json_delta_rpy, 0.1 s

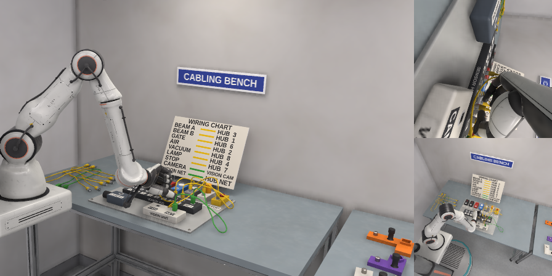R 546 -317 56, 67 -57 -47, 65 76 -1, 12, tips 24 43 154, 25 91 156, 9 61 104, -14 57 93, -30 56 84. Base. Camera -794 -1199 671, 85 47 -22, 50 -87 6

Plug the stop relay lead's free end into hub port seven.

{"arm": {"position": {"x": -4.3, "y": 3.2, "z": 10.3}, "grip": 0.11, "middle": {"middle_x": 0.1, "middle_y": -0.2, "middle_z": 1.2}}}
